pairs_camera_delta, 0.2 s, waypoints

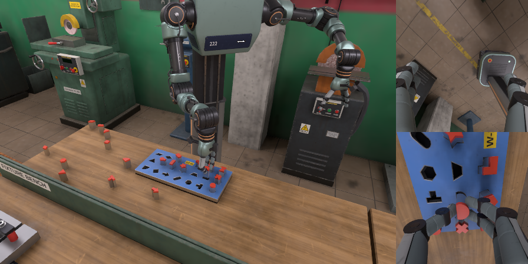R 34 145 1005, 2 83 56, 45 -50 74, 10, tips 0 -14 145, 12 12 146, -12 12 147. L 655 -128 1226, -1 85 53, -95 17 -28, 126, tips 0 75 145, 12 -74 147, -12 -74 147. Base. Camera 730, 0 -85 -53

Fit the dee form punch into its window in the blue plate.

R: position x=+0 y=+9 z=+6 rotation rx=-0.6 ry=+0.4 rz=+0.6 grip=-10 thumb thumb_x=+0 thumb_y=+10 thumb_z=-4 index index_x=+0 index_y=-8 index_z=-3 middle middle_x=+0 middle_y=-8 middle_z=-3 | L: position x=+0 y=+0 z=+0 rotation rx=+0.0 ry=+0.0 rz=-0.1 | base forward=+0 left=+0 turn_left=+0.0
